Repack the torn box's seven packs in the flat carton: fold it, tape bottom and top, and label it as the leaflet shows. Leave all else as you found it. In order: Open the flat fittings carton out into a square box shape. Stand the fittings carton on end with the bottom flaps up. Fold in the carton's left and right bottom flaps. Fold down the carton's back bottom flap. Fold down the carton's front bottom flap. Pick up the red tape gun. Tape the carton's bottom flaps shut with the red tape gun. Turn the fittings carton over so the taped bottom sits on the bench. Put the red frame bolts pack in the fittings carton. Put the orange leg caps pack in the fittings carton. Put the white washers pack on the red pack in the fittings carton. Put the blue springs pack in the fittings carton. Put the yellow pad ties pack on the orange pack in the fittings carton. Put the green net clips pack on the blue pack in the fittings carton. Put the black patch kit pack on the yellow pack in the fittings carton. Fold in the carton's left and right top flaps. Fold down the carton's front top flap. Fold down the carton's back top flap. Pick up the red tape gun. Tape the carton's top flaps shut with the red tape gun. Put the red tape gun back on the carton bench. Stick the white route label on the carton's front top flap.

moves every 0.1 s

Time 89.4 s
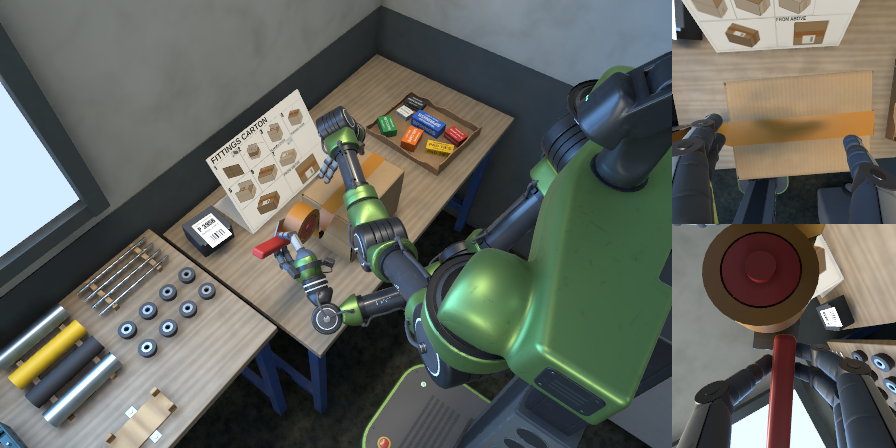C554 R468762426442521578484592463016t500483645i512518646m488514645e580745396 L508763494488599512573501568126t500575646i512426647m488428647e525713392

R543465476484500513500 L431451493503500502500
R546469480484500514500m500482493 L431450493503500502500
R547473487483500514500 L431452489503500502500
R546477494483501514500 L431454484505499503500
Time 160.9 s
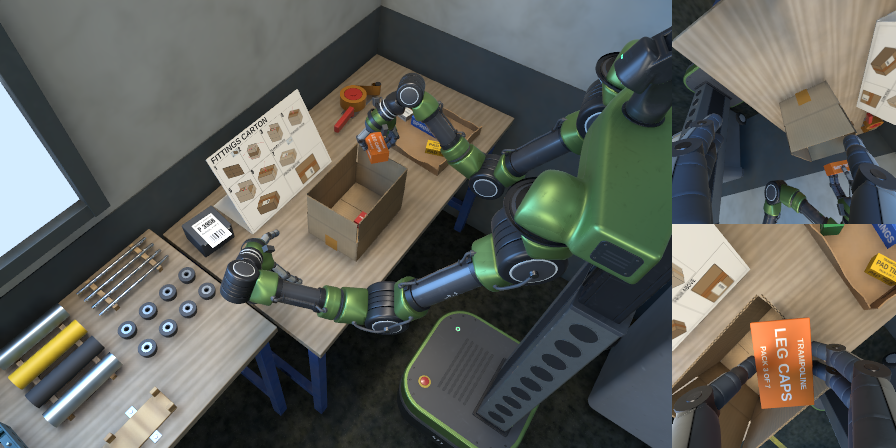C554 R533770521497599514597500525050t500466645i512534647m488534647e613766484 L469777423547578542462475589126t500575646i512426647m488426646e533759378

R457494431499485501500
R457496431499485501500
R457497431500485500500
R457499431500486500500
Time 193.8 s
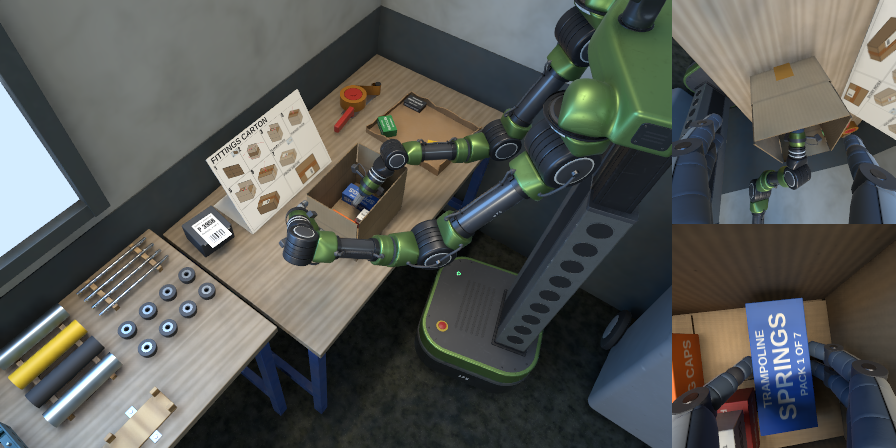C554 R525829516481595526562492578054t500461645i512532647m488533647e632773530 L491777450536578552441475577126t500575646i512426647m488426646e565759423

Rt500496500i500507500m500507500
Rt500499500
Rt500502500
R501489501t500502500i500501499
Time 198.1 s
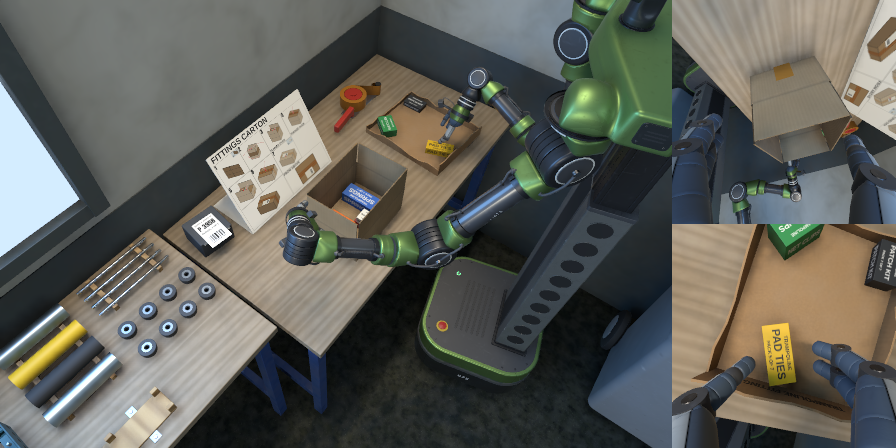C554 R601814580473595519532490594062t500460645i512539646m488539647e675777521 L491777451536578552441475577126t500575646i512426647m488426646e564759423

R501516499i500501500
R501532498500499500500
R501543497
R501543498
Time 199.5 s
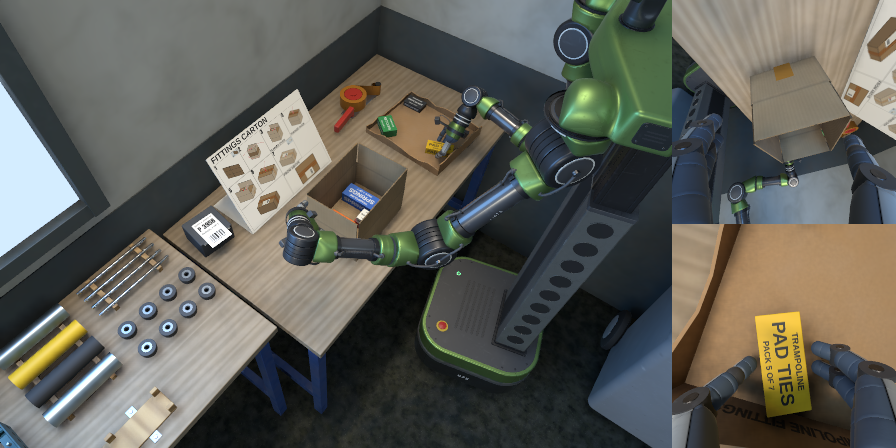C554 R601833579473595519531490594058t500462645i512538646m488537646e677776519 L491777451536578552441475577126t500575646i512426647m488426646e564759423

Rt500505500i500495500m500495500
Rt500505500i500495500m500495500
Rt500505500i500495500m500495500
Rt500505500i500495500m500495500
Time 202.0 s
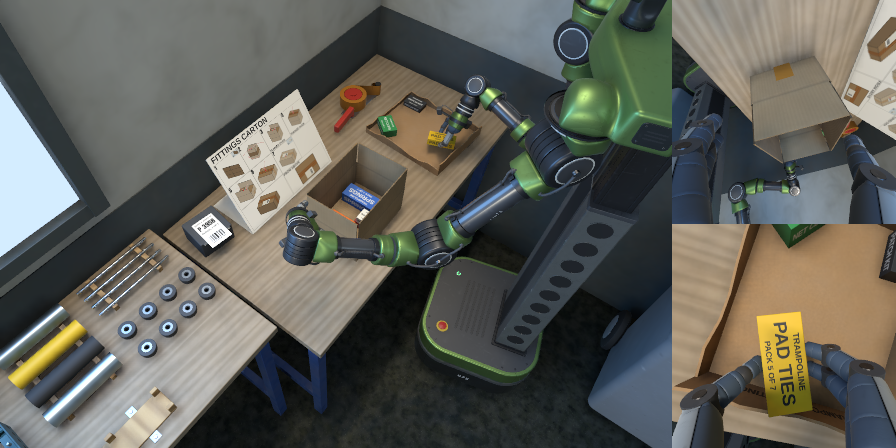C554 R601819579473595519531490594040t500471645i512529646m488529646e676777520 L491777451536578552441475577126t500575646i512426647m488426646e564759423

R501478500
hold
hold
hold
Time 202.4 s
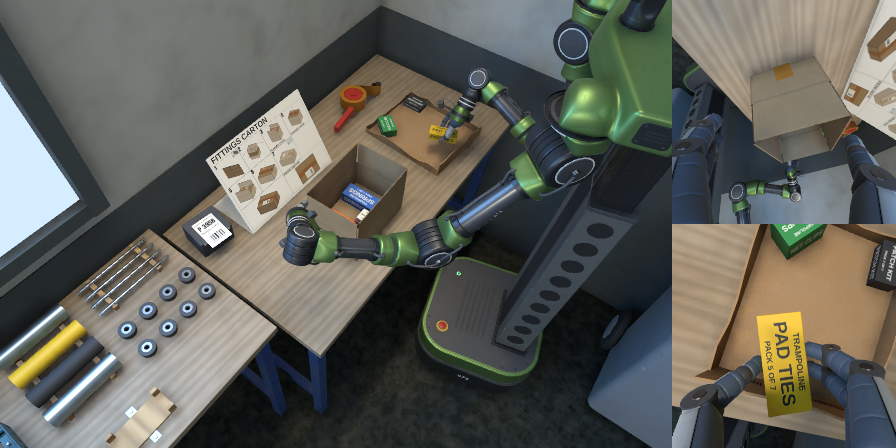C554 R601814579473595519531490594040t500471645i512529646m488529646e676777520 L491777451536578552441475577126t500575646i512426647m488426646e564759423

hold
R484485485500502500500
R468470470500503500500
R453458456500505500500
R447454450500505500500
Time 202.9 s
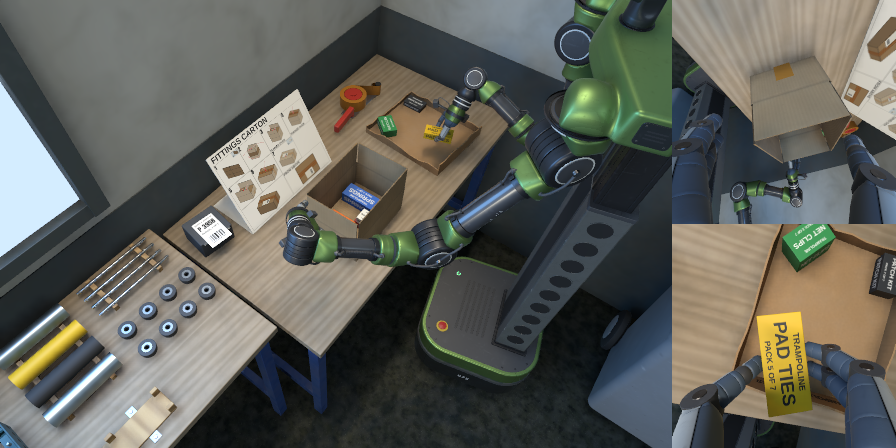C554 R593807572475595520534489594040t500471645i512529646m488529646e676777524 L491777451535578552441475577126t500575646i512426647m488426646e564759423

R445454447500506501500
R444454446499506501500
R443456445499506501500
R443458444499506501500
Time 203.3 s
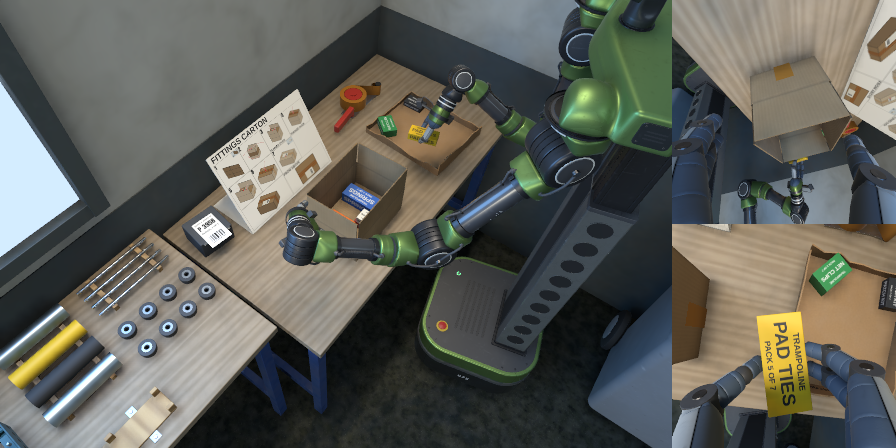C554 R578795558476595522539489591040t500471645i512529646m488528646e668779533 L491777451536578552441475577126t500575646i512426647m488426646e564759423

R442461443499506501500
R441464442499506501500
R440468442499506501500
R439472441500506501500
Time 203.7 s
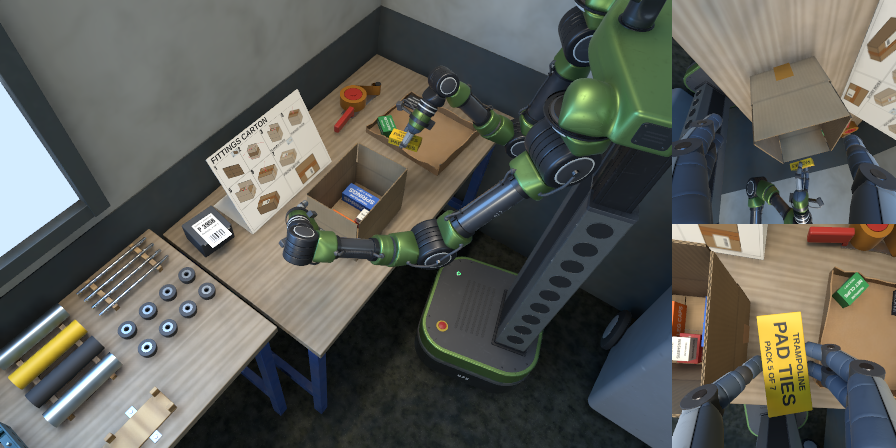C554 R557782538478595523546489588040t500471645i512529646m488528646e648777536 L491777451535578552441475577126t500575646i512426647m488426646e564759423

R438476441500506501500
R438480440500506501500
R437485440499506501500
R437490440499507501500
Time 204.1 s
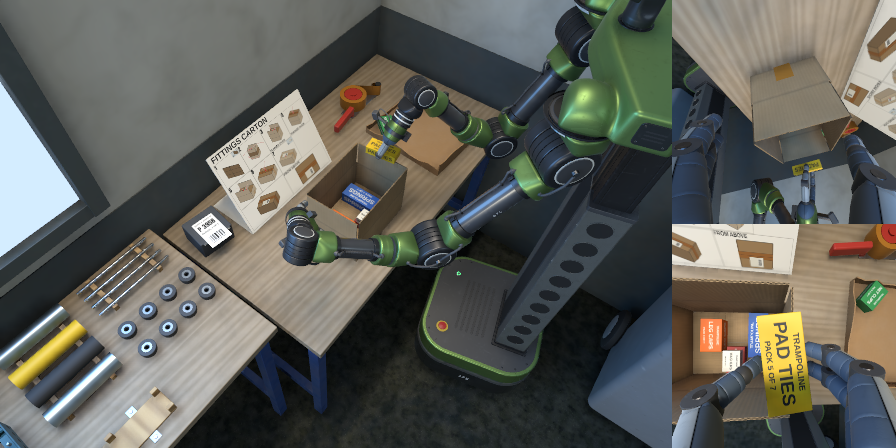C554 R537775519479594525552489585040t500471645i512529646m488528646e627771530 L491777450536578552441475577126t500575646i512426647m488426646e564759423

R437497440499507501500
R439505442500506501500
R443520446500505501500
R450535453500505501500
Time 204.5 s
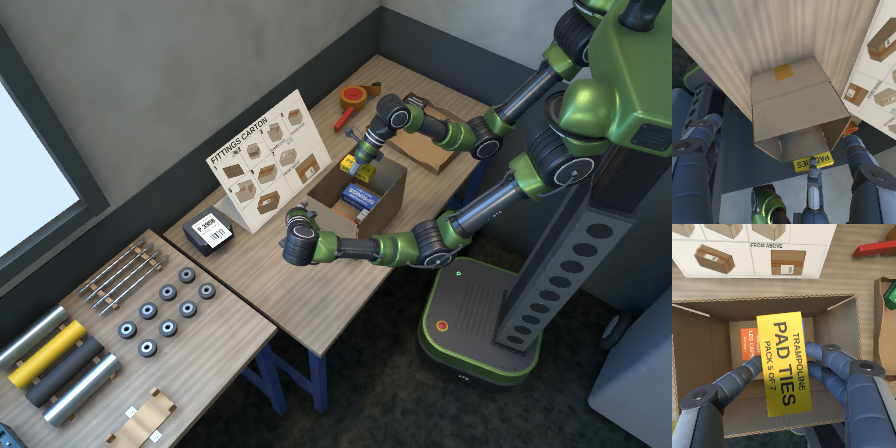C554 R517776500481595527558489581040t500471645i512528646m488528646e612762520 L491777450536578552441475577126t500575646i512426647m488426646e565759423

R462554465
R474567476499503501500
R486572487
R494569494
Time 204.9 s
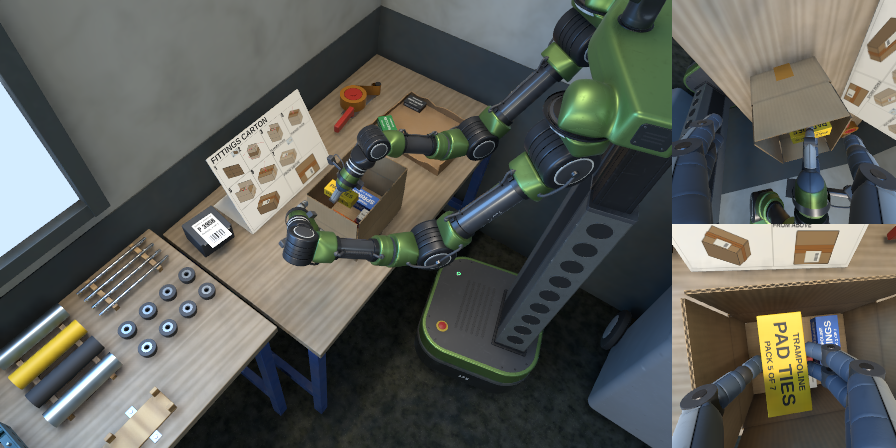C554 R506794490483595527561489578040t500471645i512528646m488528646e608758516 L491777450536578552441475577126t500575646i512426647m488426646e565759423

R499561499
R501553502500500501500
R501543502
R501536502
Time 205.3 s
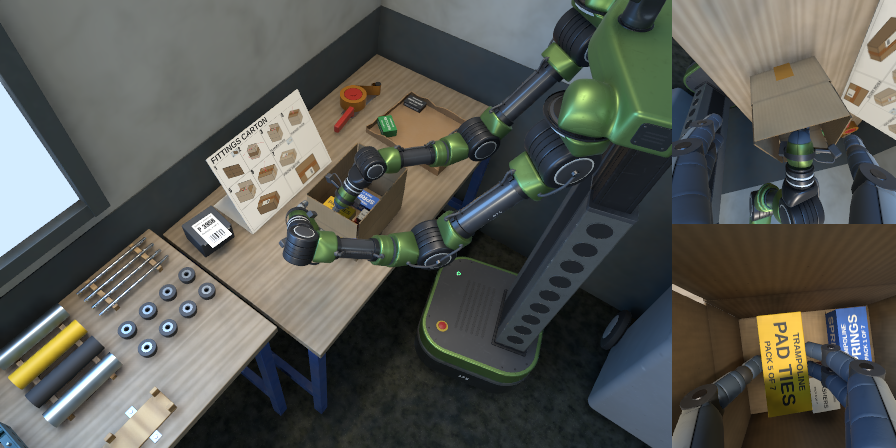C554 R506810489482595527562489578040t500471645i512528646m488528646e609759516 L491777450536578552441475577126t500575646i512426647m488426646e565759423

R501529501
R502524501
R502515501
hold
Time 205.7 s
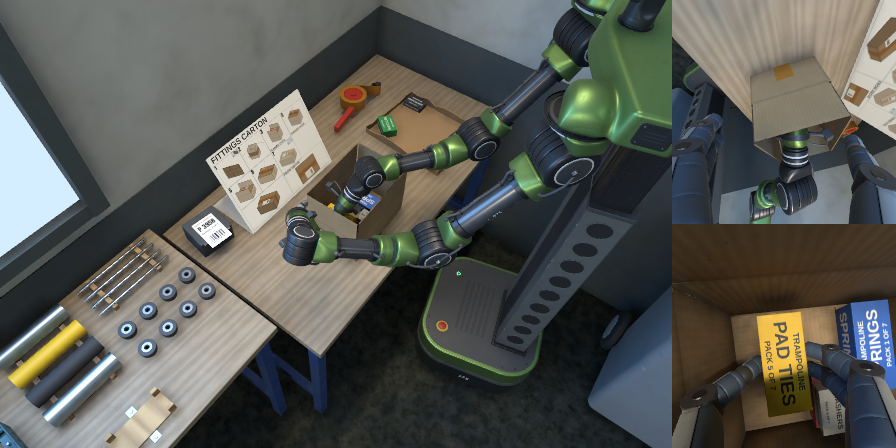C554 R506821490482594527562489578040t500471645i512528646m488528646e609759516 L491777450536578552441475577126t500575646i512426647m488426646e565759423

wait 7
Rt500505499i500495499m500496499
Rt500501500i500499500m500499500
Rt500499500i500502500m500502500
Rt500498500i500503500m500503500
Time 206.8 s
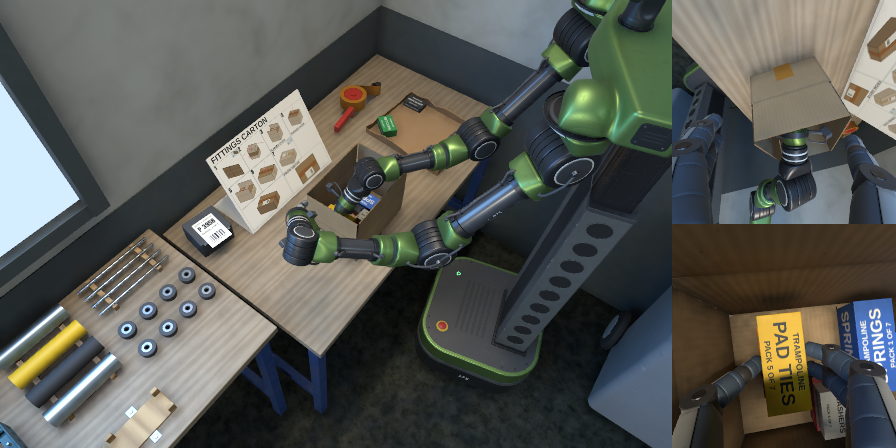C554 R506821490482594527562489578042t500470645i512530647m488530646e609759516 L491777450536578552441475577126t500575646i512426647m488426646e565759423

Rt500496500i500504500m500504500
hold
hold
hold
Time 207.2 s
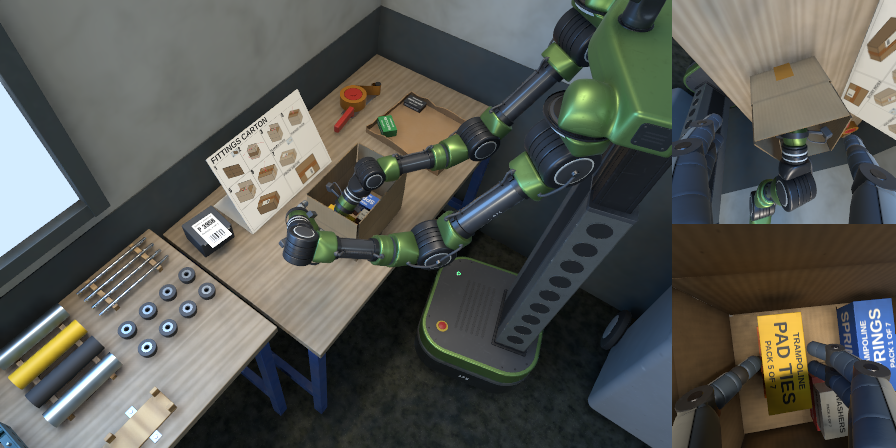C554 R506821490482594527562489578049t500466645i512533647m488533646e609759516 L491777450536578552441475577126t500575646i512426647m488426646e565759423

R502489500t500499500i500501500
R502470500
R502450500
R501434501t500499500
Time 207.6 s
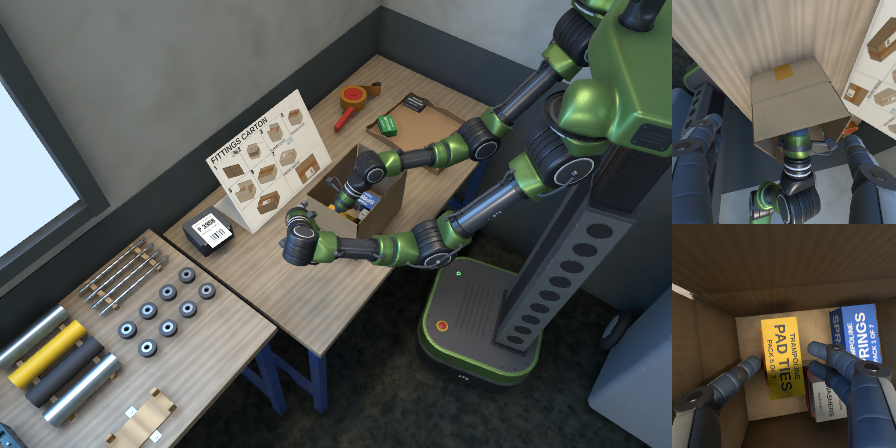C554 R506812490482594527561490578050t500466645i512534647m488533646e609759516 L491777450536578552441475577126t500575646i512426647m488426646e565759423

R502425504
R502419510
R504423523500501500500
R506433541500503499500
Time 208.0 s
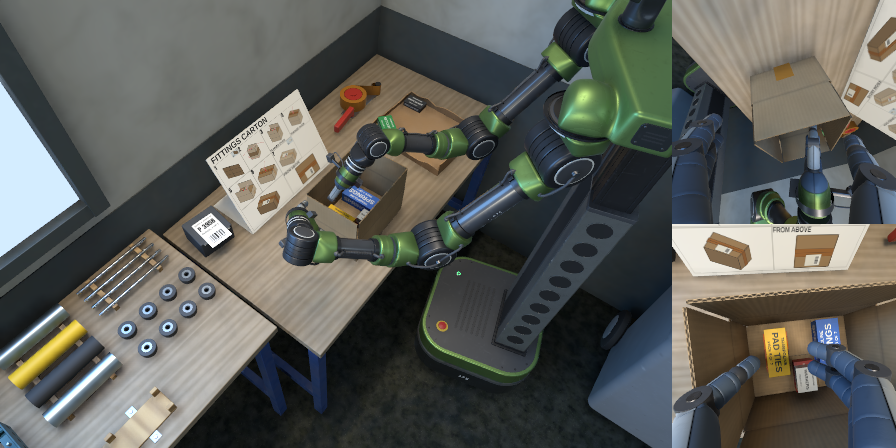C554 R506788493481594527562490578051t500465645i512534647m488533646e607758517 L491777450536578552441475577126t500575646i512426647m488426646e565759423

R508450559499505499500
R509469573499507498500
R510486581498509498500
R511499584498510498500
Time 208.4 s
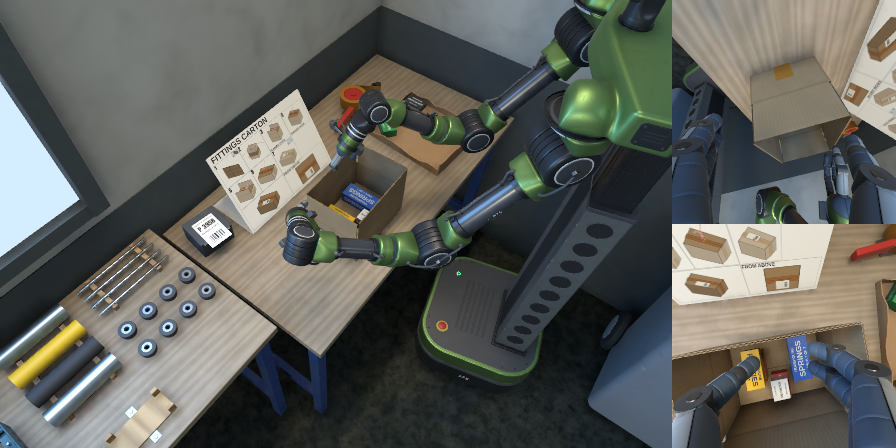C554 R508778512484595527566490574051t500465645i512534647m488533646e606759524 L491777450536578552441475577126t500575646i512426647m488426646e565759423

R512507585498510499500
R514512584498511499500
R516516583497511499500
R519519582497512499500
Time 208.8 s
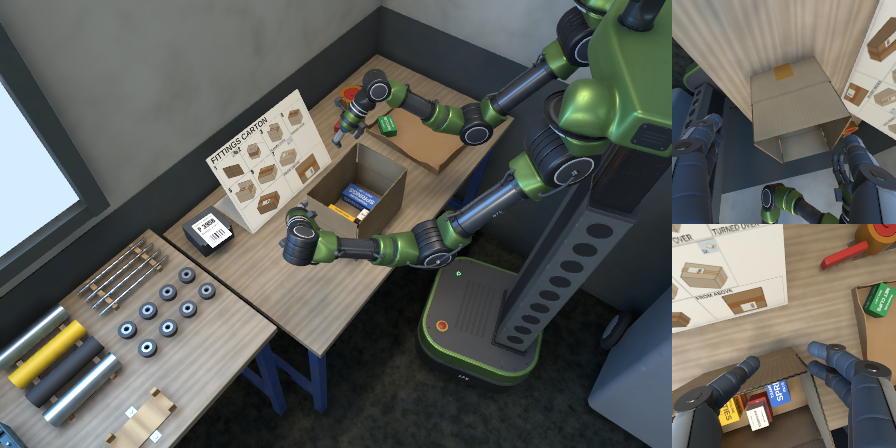C554 R512782541489596525575492565051t500465645i512534647m488533646e610762535 L491777450536578552441475577126t500575646i512426647m488426646e565759423

R522523581497512499500
R526526579497513499500
R530528577497513500500
R533529574497514500500
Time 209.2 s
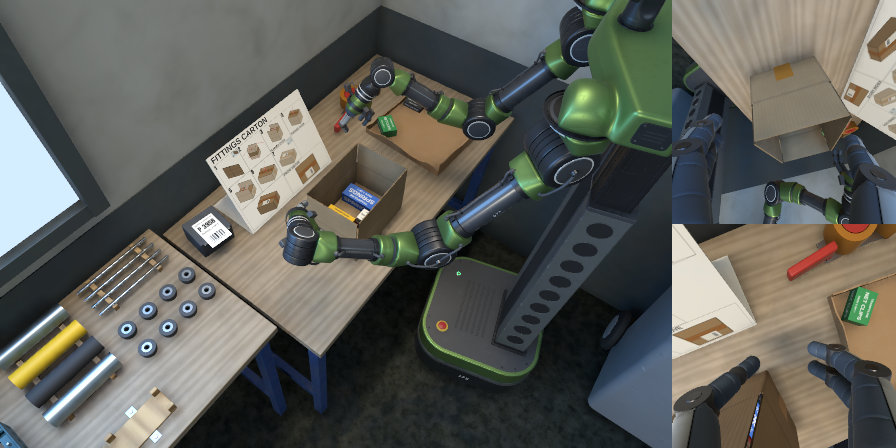C554 R518789563493597523582493556051t500465645i512534647m488533646e616765544 L491777450536578552441475577126t500575646i512426647m488426646e565759423

R538530572497514501500
R541531569497514501500
R546532566496514501500
R550532563496515501500
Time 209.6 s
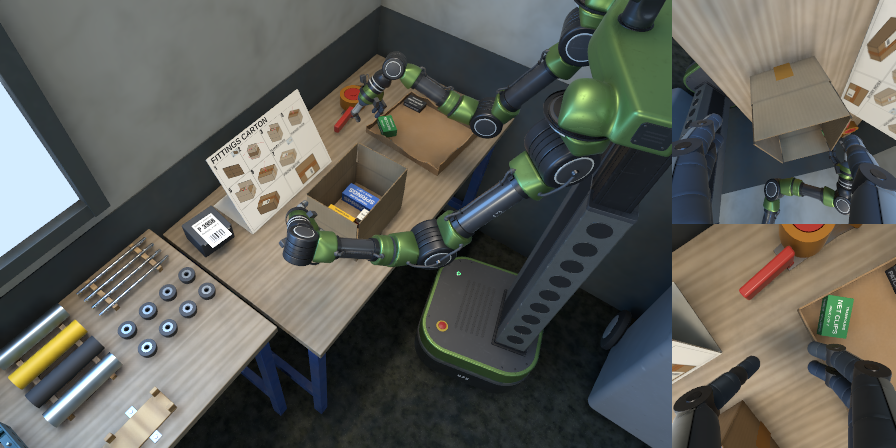C554 R532800588495598519591496542051t500465645i512534647m488533646e626769550 L491777450535578552441475577126t500575646i512426647m488426646e565759423

R553532559496515502500
R554531553497515502500
R549528544497513502500
R540521533498511501500
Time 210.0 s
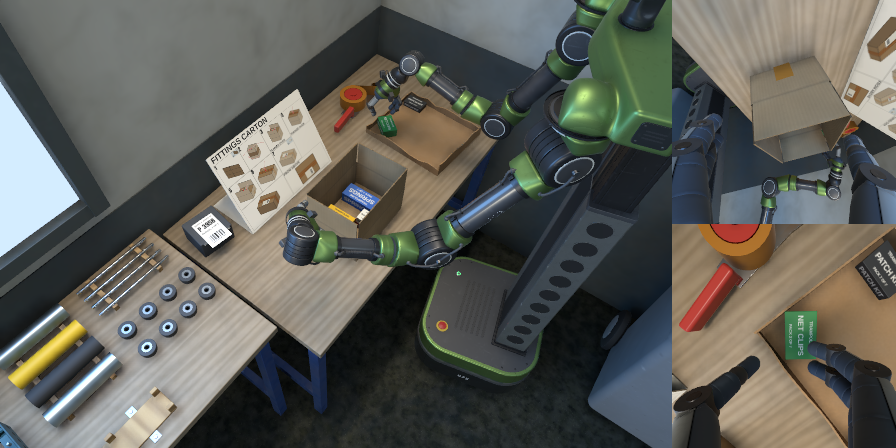C554 R548810604496599516596499527051t500465645i512534647m488533646e636773553 L491777451535578552441475577126t500575646i512426647m488426646e564759423

R527513521499507501500
R515507511
hold
hold
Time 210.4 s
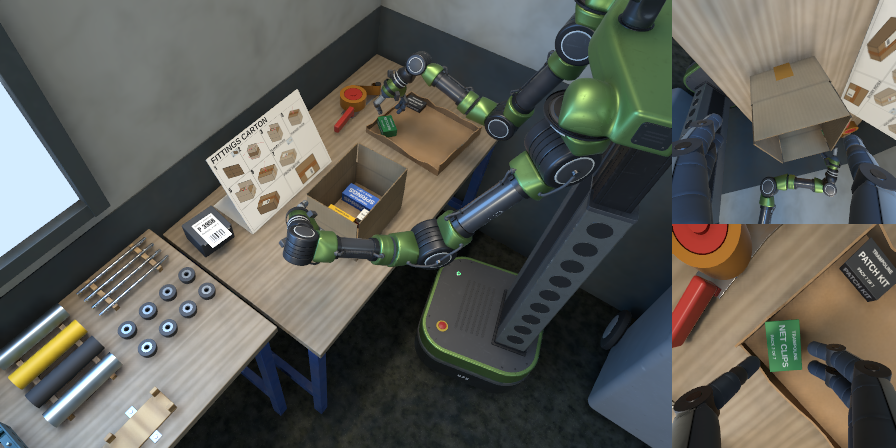C554 R553813608496599515597500523051t500465645i512534647m488533646e640774552 L491777451535578552441475577126t500575646i512426647m488426646e564759423

hold
R501499500
R501502500t500496500i500504500m500505500
R501516500500501500500t500489500i500511500m500511500
R501531501
R501542501
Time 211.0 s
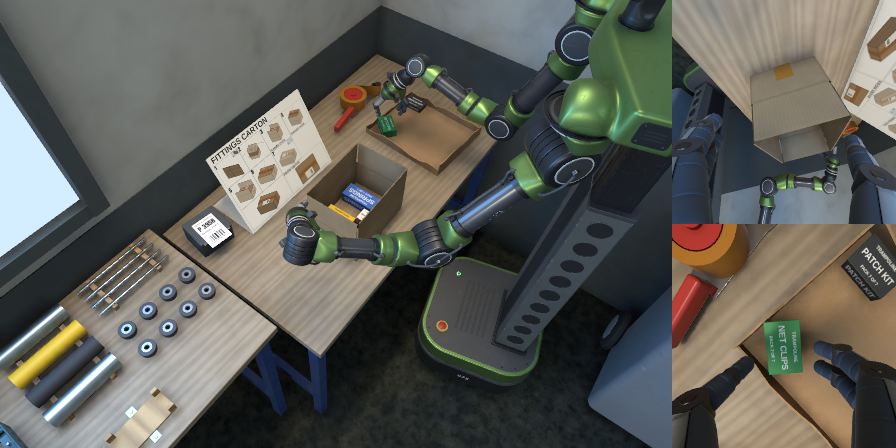C554 R553816608497599515598500522068t500457645i512542647m488542647e641774552 L491777451535578552441475577126t500575646i512426647m488426646e564759423

R501543501500501500500
R501537501
R501530500
R501519500
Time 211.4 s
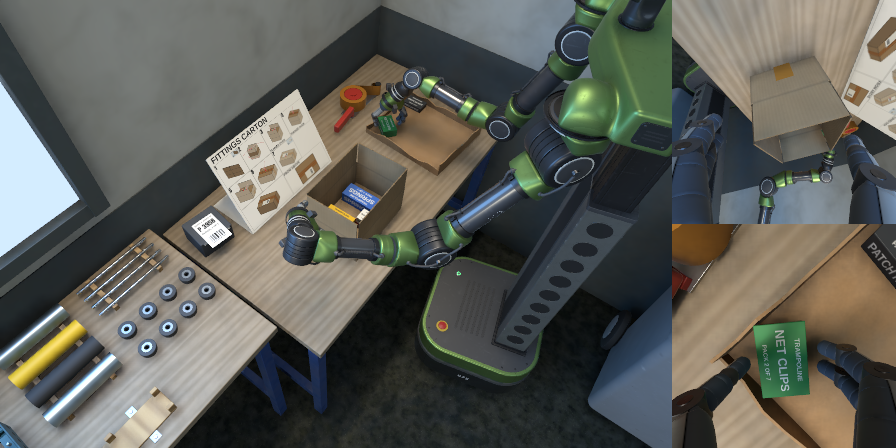C554 R553828608497599515598500521072t500454645i512544647m488544646e641775552 L491777451535578552441475577126t500575646i512426647m488426646e564759423

hold
hold
hold
hold
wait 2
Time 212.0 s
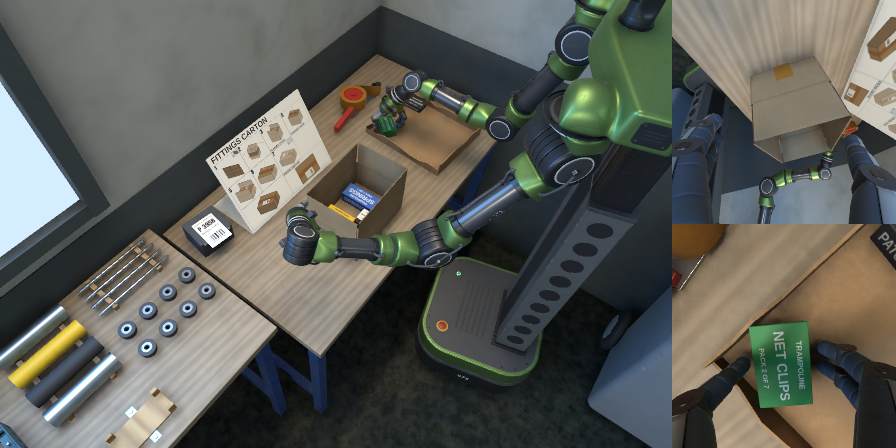C554 R553832608497599515598500521072t500454645i512544647m488544646e641775552 L491777451536578552441475577126t500575646i512426647m488426646e564759423

Rt500506500i500495500m500495500
hold
Ri500495500m500495500
Rt500505500i500495500m500495500
Rt500505500i500495500m500495500
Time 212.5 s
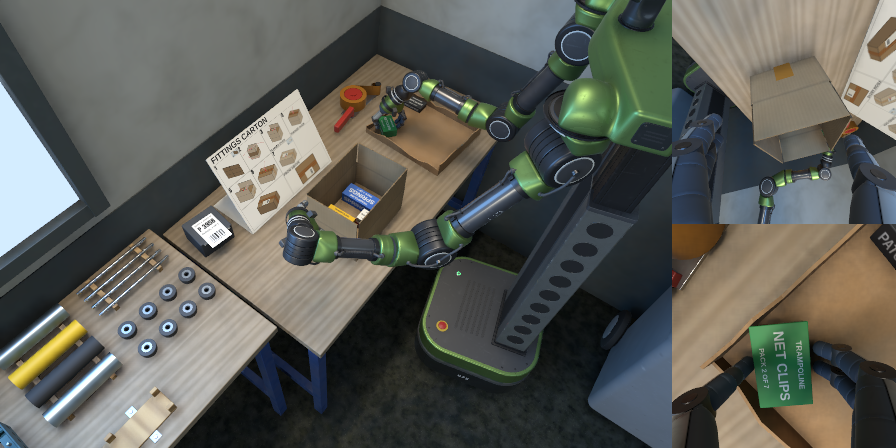C554 R553832608497599515598500521062t500460645i512540647m488539646e641775552 L491777451536578552441475577126t500575646i512426647m488426646e564759423

Rt500505500i500495500m500495500
Rt500505500i500495500m500495500
Rt500499500i500495500m500495500
Rt500499500i500499500m500500501
Rt500505500i500498500m500498500
Rt500511498i500496499m500495499
Rt500513497i500493498m500491498
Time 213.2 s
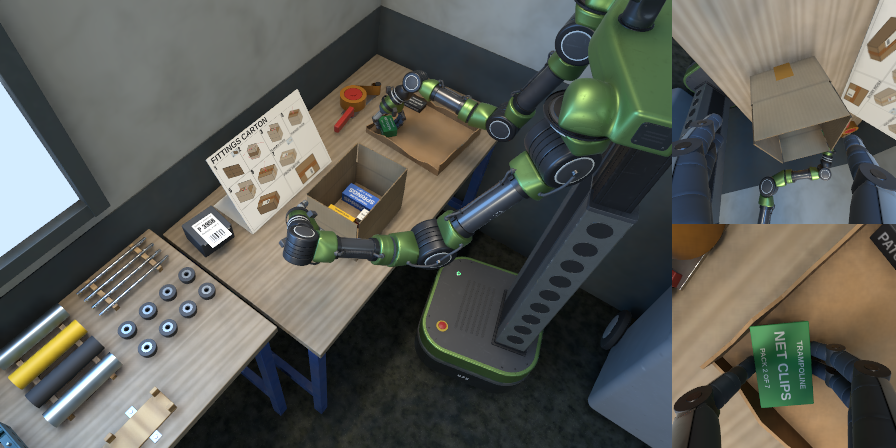C554 R553832608497599515598500521051t500465645i512534647m488534647e641775552 L491777451535578552441475577126t500575646i512426647m488426646e564759423

Rt500511498i500492498
Rt500511498i500490498m500490498
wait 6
R501496500
R501490500
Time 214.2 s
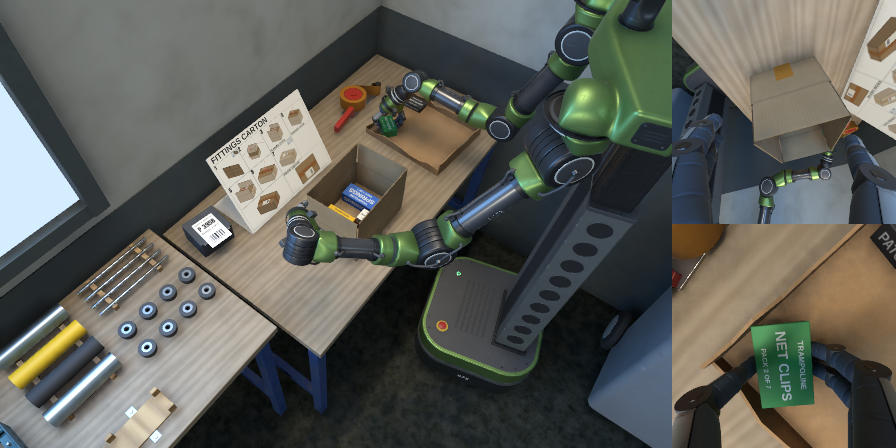C554 R553831608497599515598500521049t500467645i512533646m488533647e641775552 L491777451536578552441475577126t500575646i512426647m488426646e564759423

R501481500
R501470500
R501459500
R501451500
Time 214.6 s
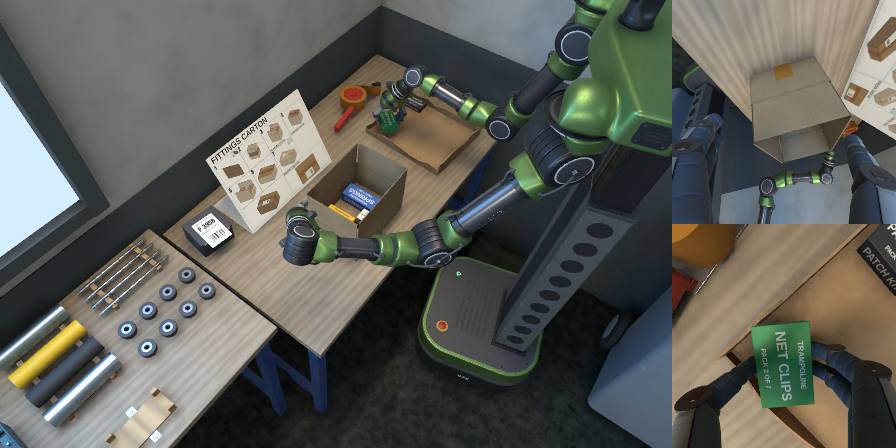C554 R553824608497599515598500521049t500467645i512533646m488533647e641775552 L491777451536578552441475577126t500575646i512426647m488426646e564759423

R501455500
R501470500
R501485500
hold
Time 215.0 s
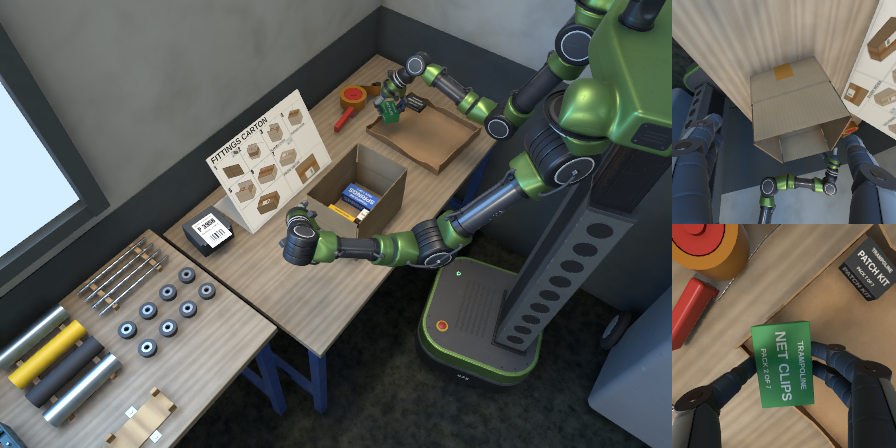C554 R553813608497599516598500521049t500467645i512533646m488533647e640774552 L491777451536578552441475577126t500575646i512426647m488426646e564759423

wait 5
R501500499
hold
hold
R494484479500495500500
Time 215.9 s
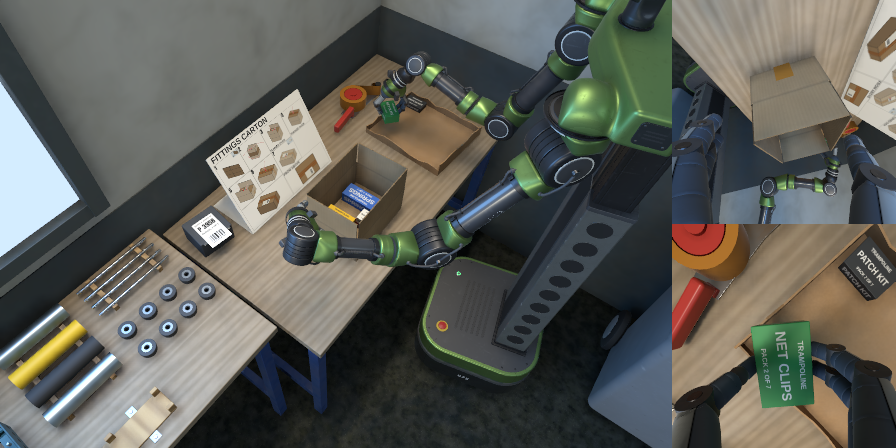C554 R553813608497599515598500521049t500467645i512533646m488533647e640774552 L491777451536578552441475577126t500575646i512426647m488426646e564759423

R486467459500490500500
R480454440500486500500
R479450433500485500500
R479451429499485500500
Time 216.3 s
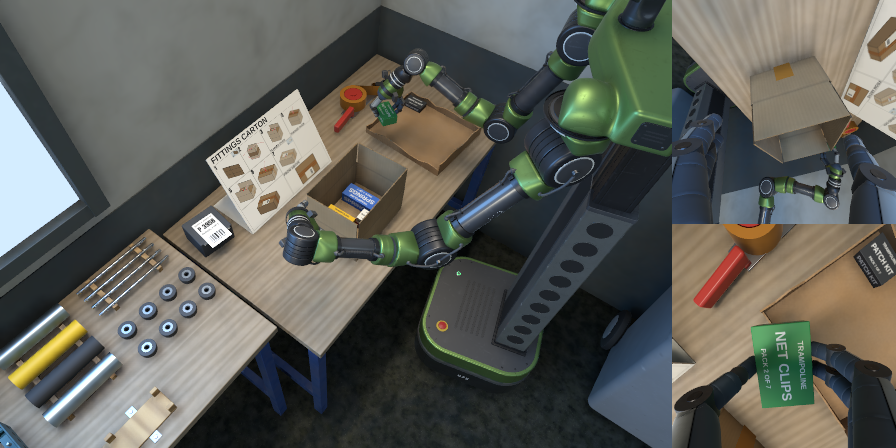C554 R548802593495599515595500533049t500467645i512533646m488533647e638774550 L491777451536578552441475577126t500575646i512426647m488426646e564759423

R479452428499484500500
R479455426499484500500
R479458425499483500500
R478462423499483500500
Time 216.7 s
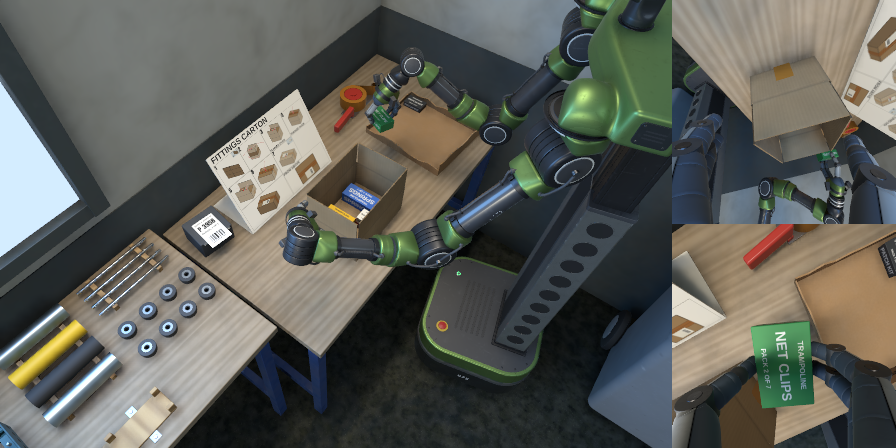C554 R540786568492599514586500550049t500467645i512533646m488533647e633773546 L491777451536578552441475577126t500575646i512426647m488426646e564759423

R478466422499483500500
R477471421500483500500
R478477422500483500500
R479485425500484501500
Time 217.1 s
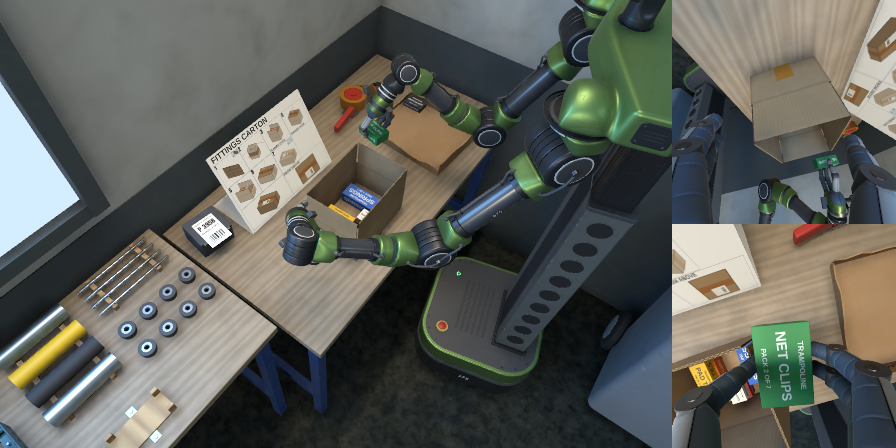C554 R533778546490599513577499564049t500467645i512533646m488533647e624770540 L491777450536578552441475577126t500575646i512426647m488426646e564759423

R481493430499485501500
R483508436499486501500
R485524442499487500500
R489545454500489500500
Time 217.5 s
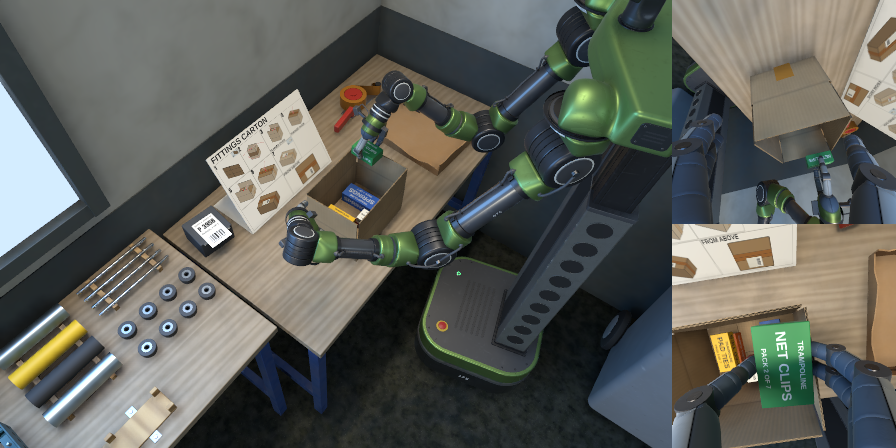C554 R526780522488599511565499576049t500467645i512533646m488533647e620768534 L491777450536578552441475577126t500575646i512426647m488426646e565759423

R492561466500492500500
R496568480
R499567490
R501559496499499501500
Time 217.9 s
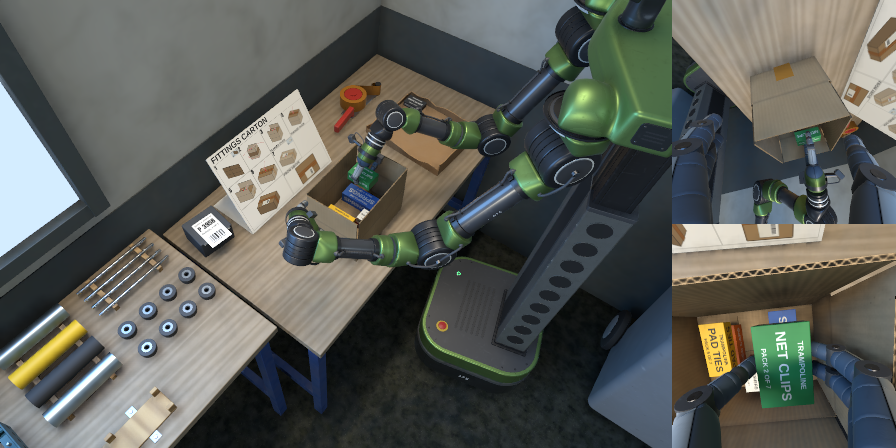C554 R525801515488599510561499580049t500467645i512533646m488533647e624770531 L491777450536578552441475577126t500575646i512426647m488426646e565759423

R502551499
R502541500
R502535501
R502528501
